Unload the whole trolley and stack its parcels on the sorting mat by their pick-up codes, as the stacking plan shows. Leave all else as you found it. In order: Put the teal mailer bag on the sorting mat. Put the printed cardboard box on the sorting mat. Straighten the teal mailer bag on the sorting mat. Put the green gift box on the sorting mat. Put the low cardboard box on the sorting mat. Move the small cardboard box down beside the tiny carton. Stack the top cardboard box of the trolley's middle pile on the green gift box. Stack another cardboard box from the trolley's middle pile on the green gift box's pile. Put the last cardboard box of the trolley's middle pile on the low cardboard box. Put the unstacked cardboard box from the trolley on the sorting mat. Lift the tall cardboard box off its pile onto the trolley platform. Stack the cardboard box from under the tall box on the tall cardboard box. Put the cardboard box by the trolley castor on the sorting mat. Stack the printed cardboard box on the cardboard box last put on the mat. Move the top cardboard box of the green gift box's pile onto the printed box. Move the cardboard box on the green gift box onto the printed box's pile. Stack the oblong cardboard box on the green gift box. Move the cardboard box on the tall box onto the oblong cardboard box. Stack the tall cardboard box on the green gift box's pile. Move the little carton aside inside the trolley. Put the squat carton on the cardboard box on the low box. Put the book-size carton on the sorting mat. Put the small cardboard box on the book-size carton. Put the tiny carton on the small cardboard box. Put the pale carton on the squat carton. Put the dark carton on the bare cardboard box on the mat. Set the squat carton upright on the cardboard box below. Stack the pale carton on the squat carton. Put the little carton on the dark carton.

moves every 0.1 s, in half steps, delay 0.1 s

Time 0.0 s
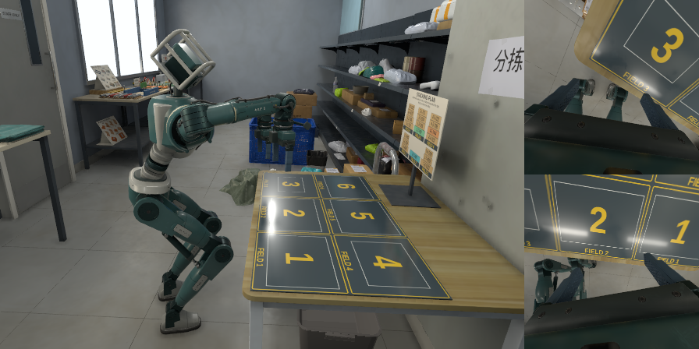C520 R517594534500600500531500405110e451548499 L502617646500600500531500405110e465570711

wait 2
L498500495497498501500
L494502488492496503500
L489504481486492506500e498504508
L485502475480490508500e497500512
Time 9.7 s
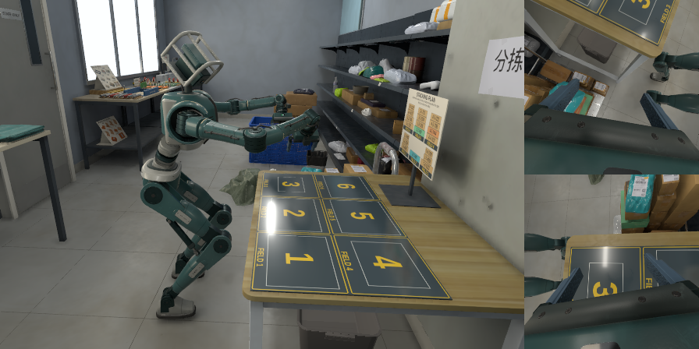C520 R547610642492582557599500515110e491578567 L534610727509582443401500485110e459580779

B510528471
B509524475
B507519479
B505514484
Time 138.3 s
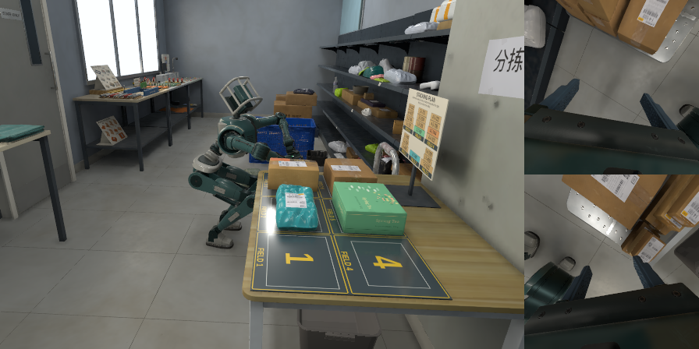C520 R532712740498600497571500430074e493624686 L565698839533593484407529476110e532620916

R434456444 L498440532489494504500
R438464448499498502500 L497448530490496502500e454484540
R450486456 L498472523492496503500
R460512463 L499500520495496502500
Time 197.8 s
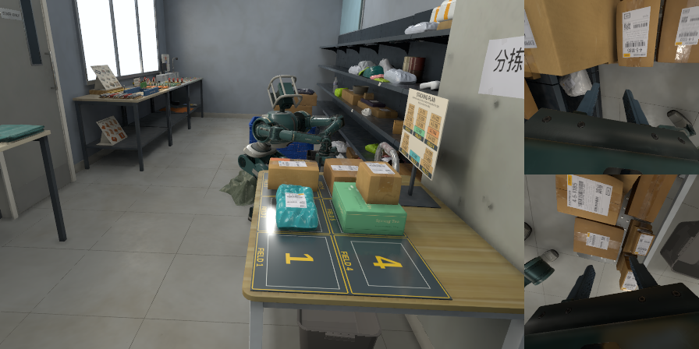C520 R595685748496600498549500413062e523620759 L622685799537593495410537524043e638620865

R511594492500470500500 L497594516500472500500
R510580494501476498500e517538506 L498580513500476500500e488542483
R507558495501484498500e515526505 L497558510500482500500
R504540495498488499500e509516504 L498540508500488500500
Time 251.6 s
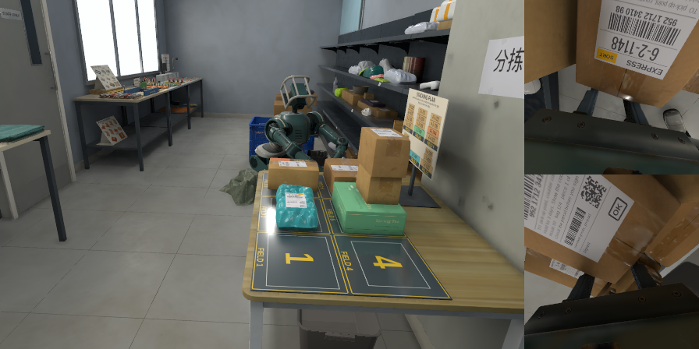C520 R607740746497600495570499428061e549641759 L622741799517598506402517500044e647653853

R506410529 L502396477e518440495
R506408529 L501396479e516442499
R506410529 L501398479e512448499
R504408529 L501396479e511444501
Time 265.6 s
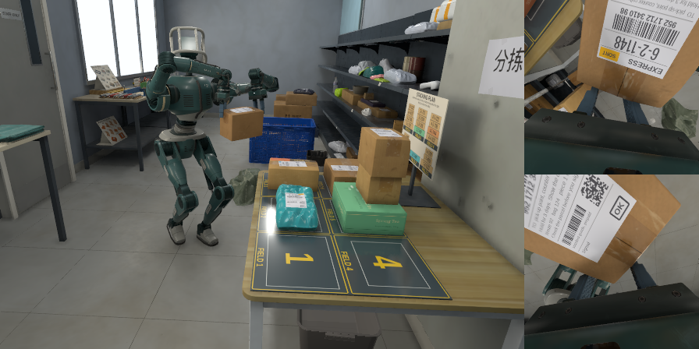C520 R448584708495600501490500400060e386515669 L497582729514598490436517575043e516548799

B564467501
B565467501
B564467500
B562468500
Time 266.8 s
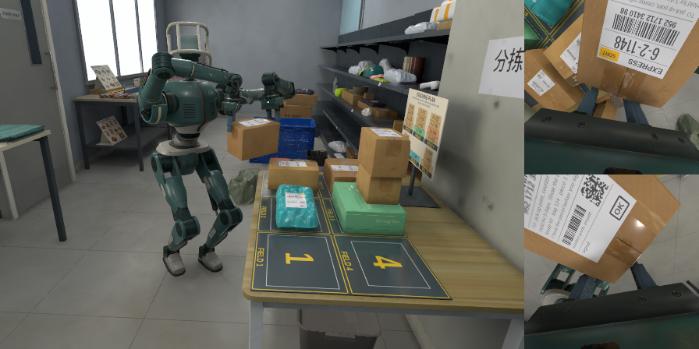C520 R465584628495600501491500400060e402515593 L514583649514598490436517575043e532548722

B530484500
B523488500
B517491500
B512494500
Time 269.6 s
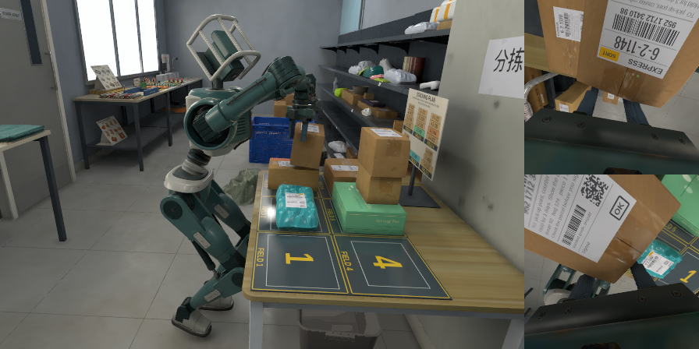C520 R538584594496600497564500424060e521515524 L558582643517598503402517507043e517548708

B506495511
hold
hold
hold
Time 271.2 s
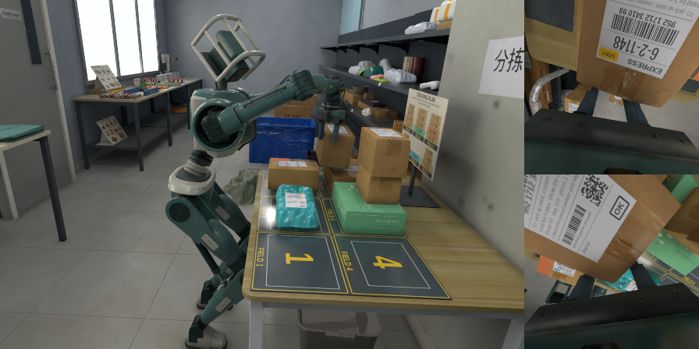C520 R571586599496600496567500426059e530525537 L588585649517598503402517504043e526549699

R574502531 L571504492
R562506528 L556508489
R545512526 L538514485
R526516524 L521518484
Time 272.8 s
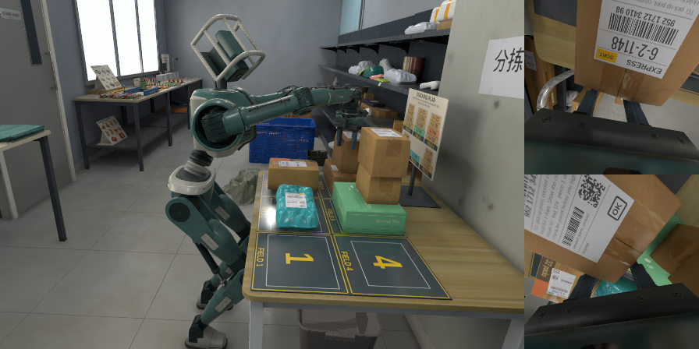C520 R589594601497600495567498426059e533540555 L605593652517598504402517504044e533552689

R489502508 L500498491
R486500498 L500498500
R483496485 L502496514
R485498481 L501498521
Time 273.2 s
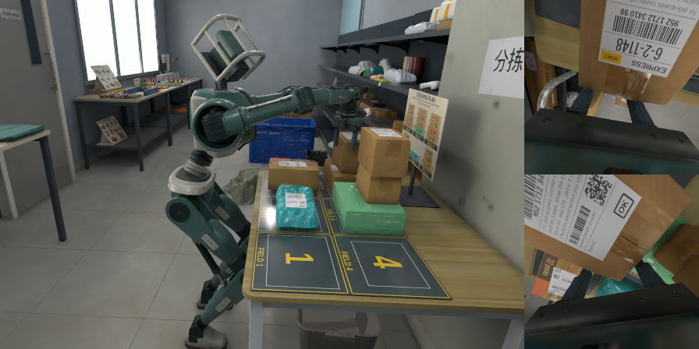C520 R586594601498600497568500427076e534537549 L606593652518598503402518504057e533552690

R487498485e499482475 L503496517e496492505
R494484490 L502484510e497486501
R497468496 L499468502
R499452497 L495452496
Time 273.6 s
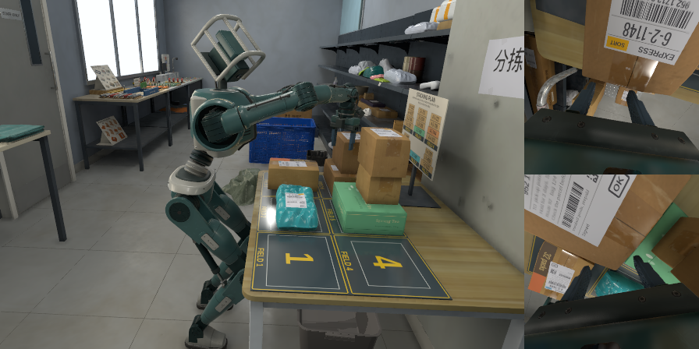C520 R584592599498600497568500427076e533534546 L606590655518598503402518503057e533550690

R497444496498498499500 L493440492499502497500
R494452488497496496500 L479446479498504495500
R491470482496494494500 L466460464498508490500
R489498472494492490500 L454482449496512485500
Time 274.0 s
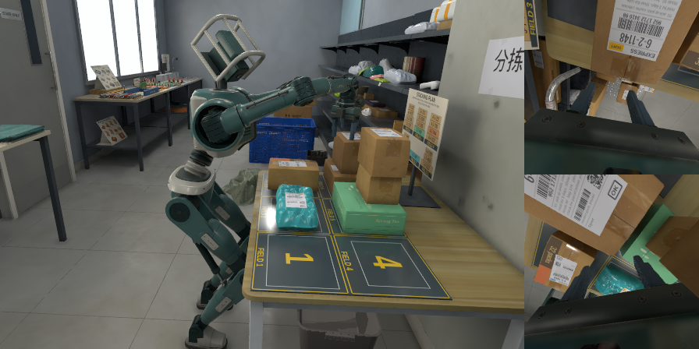C520 R583581597500600496570498428076e531529543 L603579652521598502402521505057e531546692

R485520466492490489500e492474456 L442500436496514480500e472502535
R481534462493490488500 L432512429496516480500
R481538462493490488500 L429514426494516480500
R481540462491490487500 L430518424494516480500
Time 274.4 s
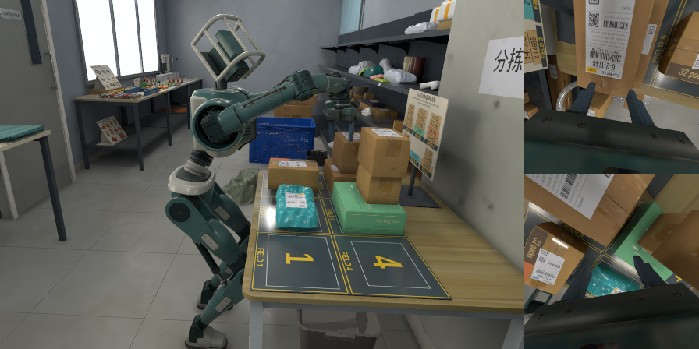C520 R581585591508599492574488433076e530525536 L591579640533594498407533513057e527547697

R482538463490488489500 L431518427494516480500
R482540463492488489500 L430520429494518480500
R483544465493490488500 L434524430495516482500
R487554472494492490500e497500483 L445538443496512485500
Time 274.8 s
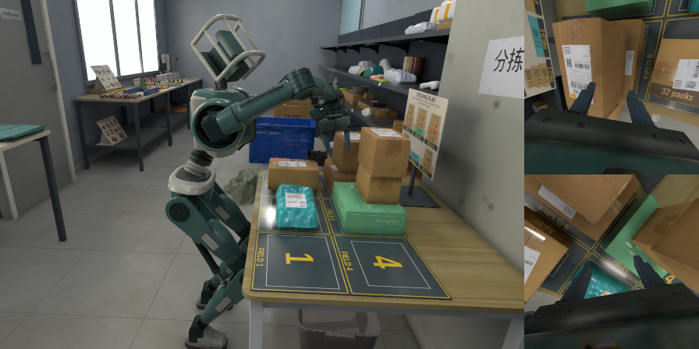C520 R577594583518597486577477441076e529523527 L576583624547588489416548523057e525549700

R491564478495494493500e503508493 L459552456497510488500
R494570486e512520499 L474564472497508492500
R497570492498498499500e513526504 L486566487
R499558497 L495556497
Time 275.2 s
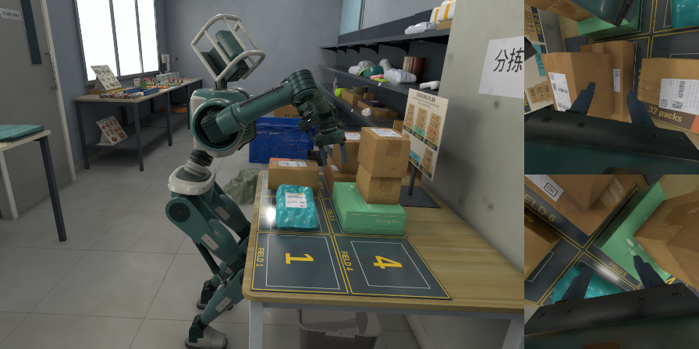C520 R574607578525595483578470446076e530525524 L566593614554582483423557528057e527554698

R500540500 L498540499e501512498
R500520500 L500520500
L500506500
hold
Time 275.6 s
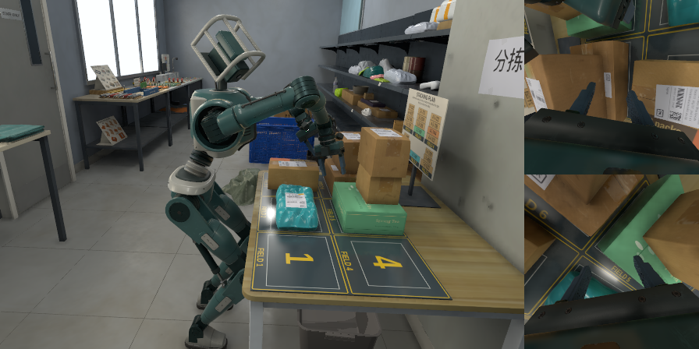C520 R574616577525595483579470446076e532529526 L566602614554582483423557528057e528558698

hold
B499501499
B496503494
B490507485
B483512473
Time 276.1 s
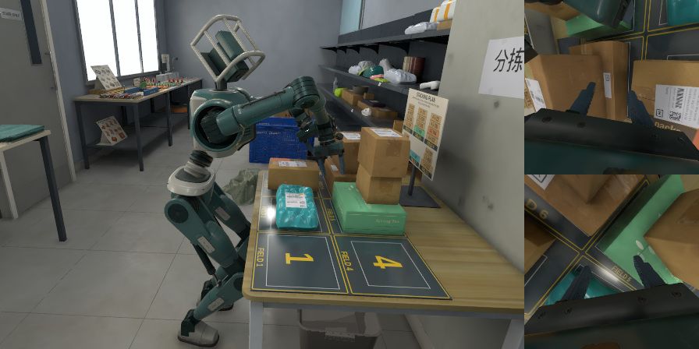C520 R574616577525595483578470446076e531529526 L565602613554582482423557529057e528558698

B476518462
B470523453
B465528445
B462531438
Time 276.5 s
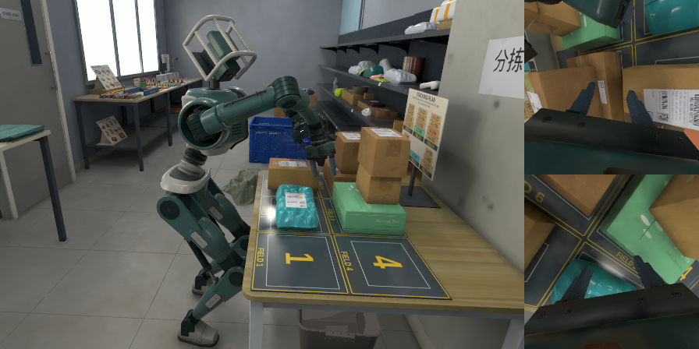C520 R560616571522595480571470436076e507529526 L556602608551582476427557538057e530558697

B458534431
B455537426
B453538424
B453539423
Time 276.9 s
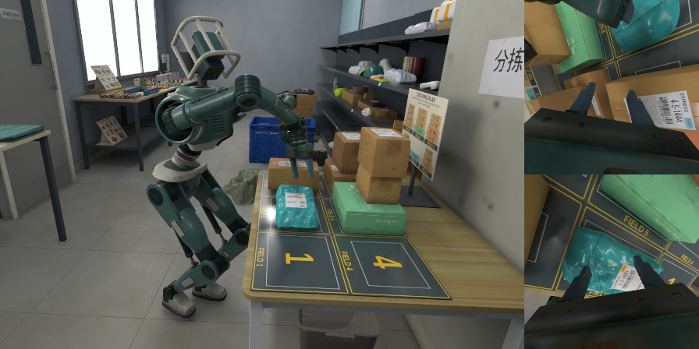C520 R535616566518595476555470422076e473529533 L540602603545582465437557553057e533558695

B453539423
B454538424
B456536427
B460533434
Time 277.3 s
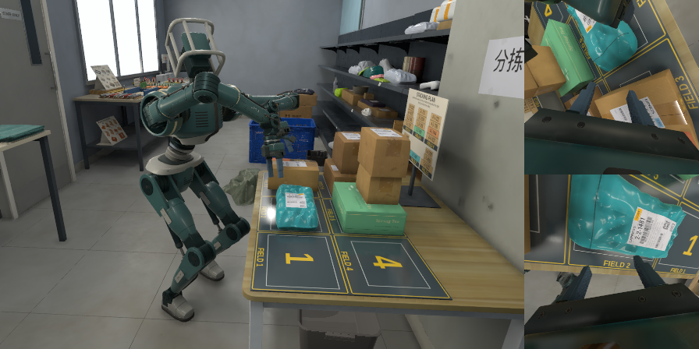C520 R511616566512595473538470413076e448529544 L523602601537582457449557565057e536558693

B464529441
B468525449
B473521456
B479515467
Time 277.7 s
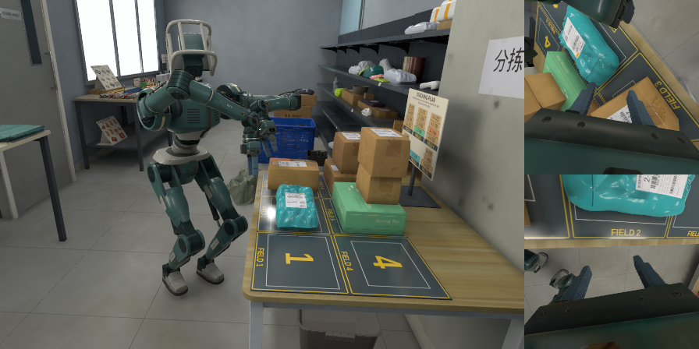C520 R488616570507595471520470407076e420529564 L507602603528582450463557574057e538558690

B486510478
B493505488
B497502495
B494503495
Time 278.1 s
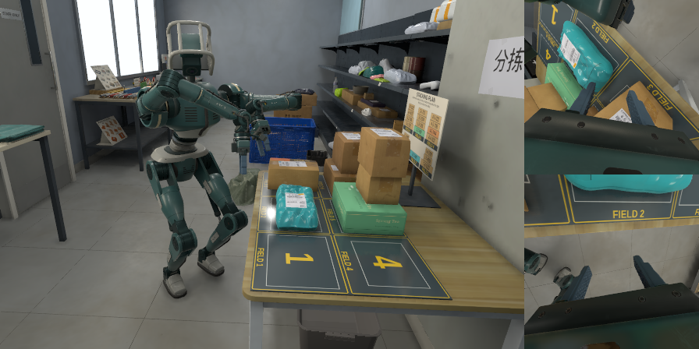C520 R482616572505595470514470406076e415529568 L503602604525582449468557576057e538558689

B487507490
B479511484
B473515479
B468518473
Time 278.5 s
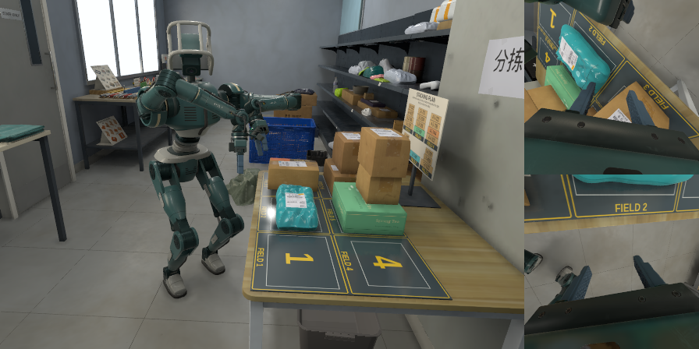C520 R477616577503595470511470405076e408529577 L499602607523582448471557577057e537558692

B462521469
B457524465
B453527461
B449529457
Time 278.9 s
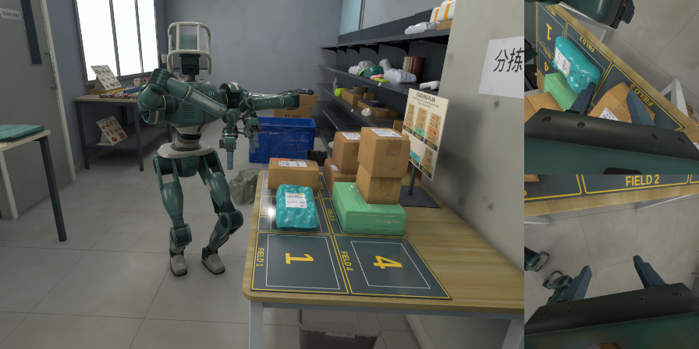C520 R466616588501595470503470405076e399529592 L490602616518582446477557579057e536558697

B446531454
B443533453
B441534451
B439536449
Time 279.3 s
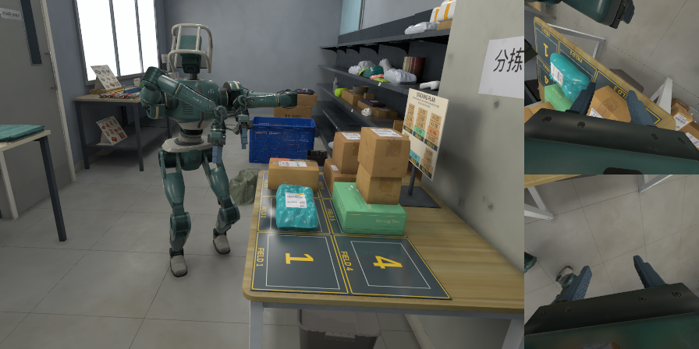C520 R448616611496595470488470405076e380529630 L476602635510582444490557582057e534558709

B439536449
B438536448
B439535449
B441535450
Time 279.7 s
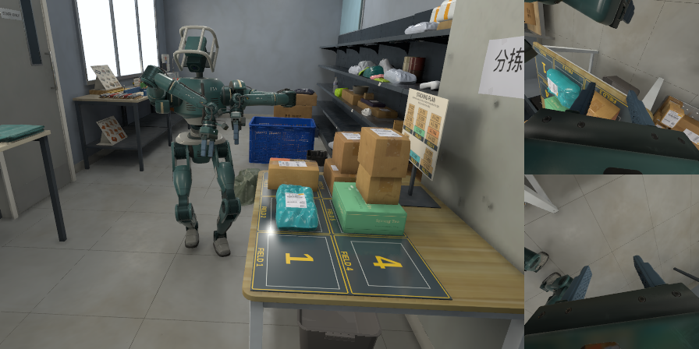C520 R433616637492595471473470408076e370529666 L465602656501582443503557582057e534558720

B442534451
B445531454
B448529456
R500500500 B452528460
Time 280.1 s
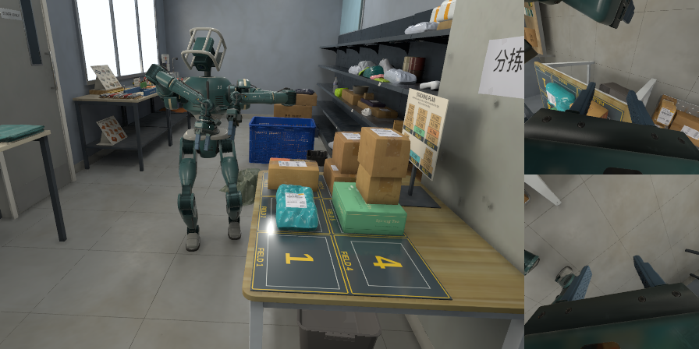C520 R425616659488595472462470413076e366529692 L459602675493582443513557581057e535558728

B457525464
B461522467
B465519471
B471516476
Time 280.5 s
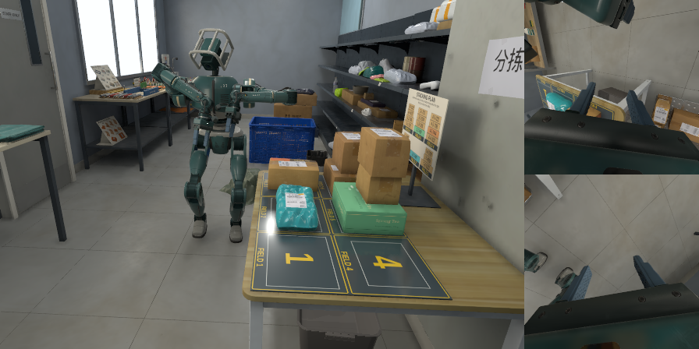C520 R419616682485595474451470418076e365529724 L455602693486582445523557579057e537558736

B477513481
B484509487
B490505492
hold
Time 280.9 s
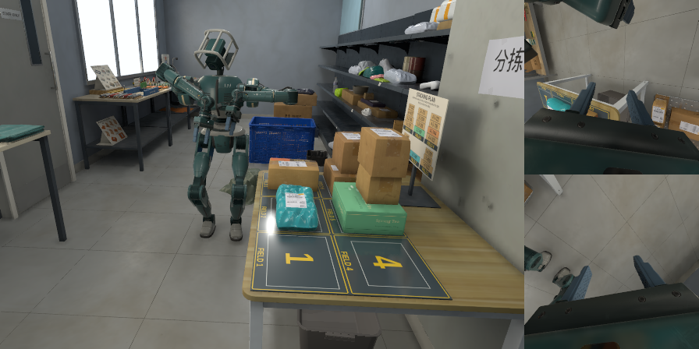C520 R418616691483595475447470421076e366529733 L454602700483582445527557578057e538558739

hold
hold
B497502500
B491507500
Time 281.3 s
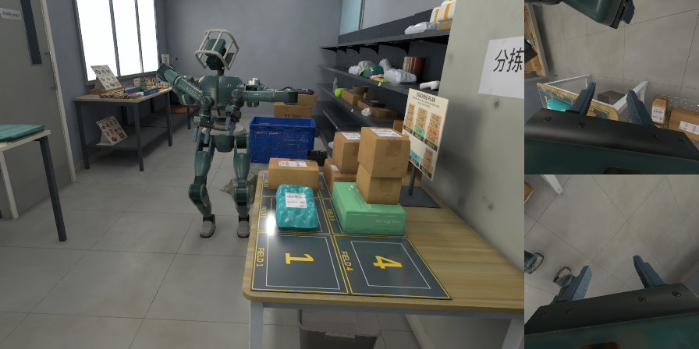C520 R418616692483595475447470421076e366529735 L454602701483582446528557577057e538558740

B482514500
B474520500
B468525501
B463529501
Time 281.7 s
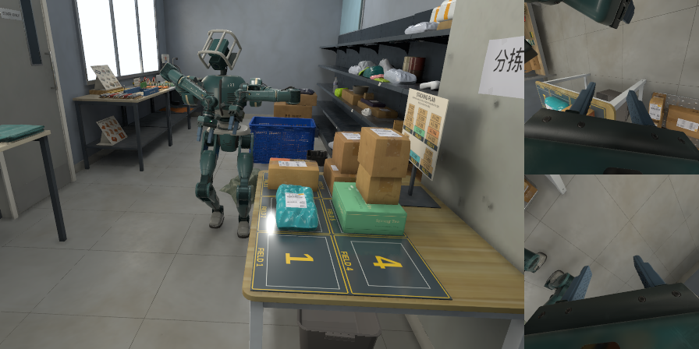C520 R423616699483595475447470421076e372529741 L460603707483582446528557578057e544558746

B459533501
B457534501
B457534502
B458533502
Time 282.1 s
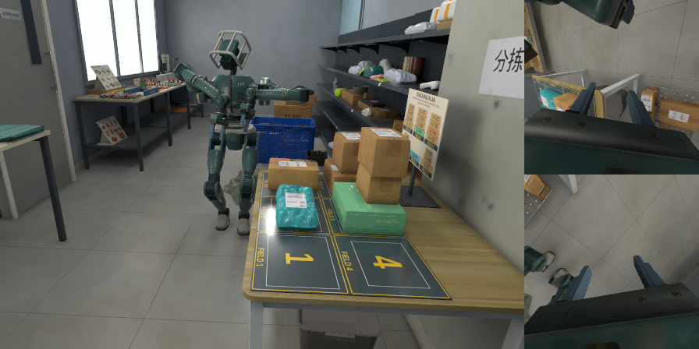C520 R439616715483595475447470421076e386529757 L475602724483582446527557577057e559558763

B462530501
B467526501
B473521501
B480516500
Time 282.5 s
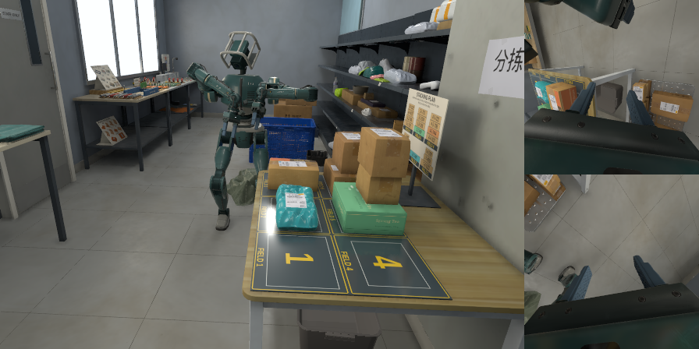C520 R455616733483595475447470421076e403529776 L491602742484582445527557578057e576558783

B488509500
B496504501
B499503502
B498506504
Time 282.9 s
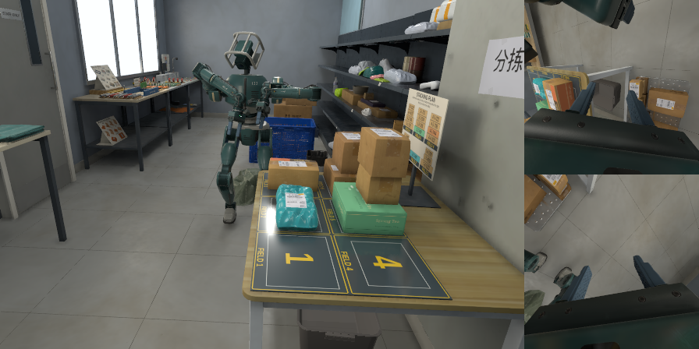C520 R459616737483595475447470420076e407529779 L495602747484582445527557578057e579558786

B495511507
B493516510
B491520513
B489524515
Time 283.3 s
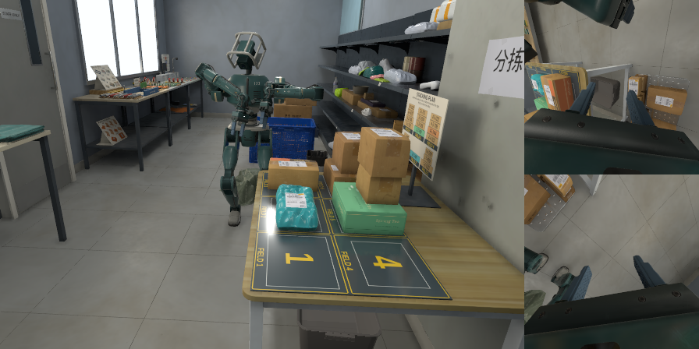C520 R467616739484595474449470419076e415529780 L503602749485582445525557578057e587558791

B488527518
B487530519
B486532521
B484534522
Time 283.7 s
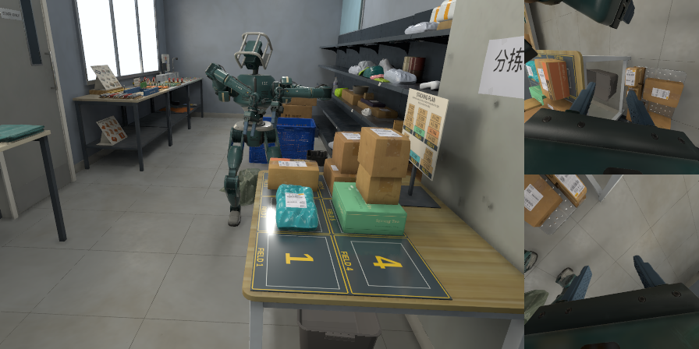C520 R483616743485595474453470417076e428529781 L519602755488582444521557579057e599558800

B484535523
B484536523
B483537524
B483537524
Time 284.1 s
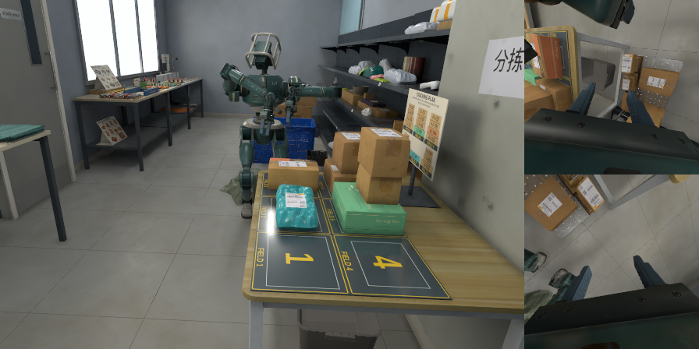C520 R510616752487595473460470413076e455529786 L545602766492582444515557581057e624558820

B483536524
B484535523
B485534523
B486532521
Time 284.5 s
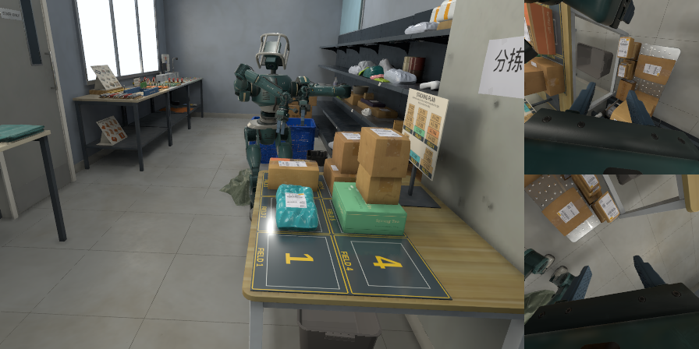C520 R534616762489595472466470411076e476529792 L567602779496582443509557582057e642558838

B487529519
B488526517
B490523515
B492520513
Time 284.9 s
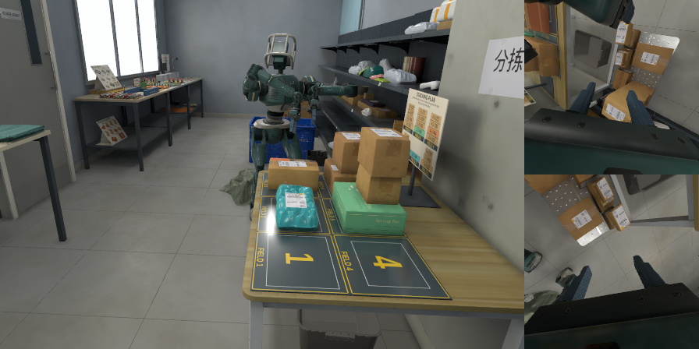C520 R552616771491595471472470409076e492529797 L584602790499582443504557582057e655558852

B493516511
B495512508
B497508505
hold
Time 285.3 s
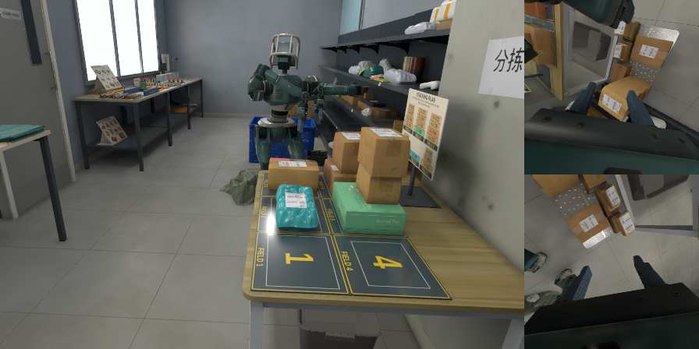C520 R561616775492595471474470408076e498529799 L593602795501582443502557582057e660558858

hold
hold
R500502500 L500502500
R500508500e500508500 L500508500e500508500
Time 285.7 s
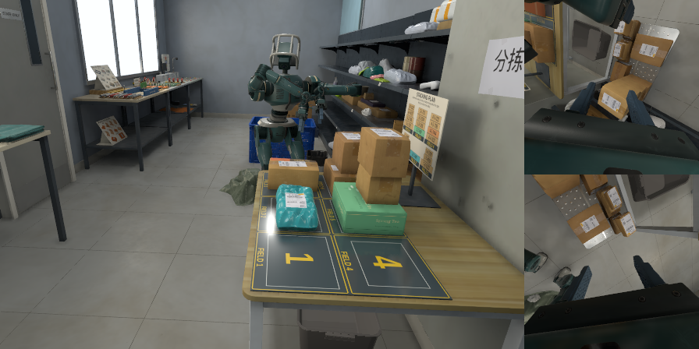C520 R562616776492595471474470408076e499529800 L593602796501582443502557582057e661558859

R500516500e500516500 L500516500e500516500
R500524500e500524500 L500524500e500526500
R500532500e500532500 L500532500e500532500
R500542500e500540500 L500542500e500540500
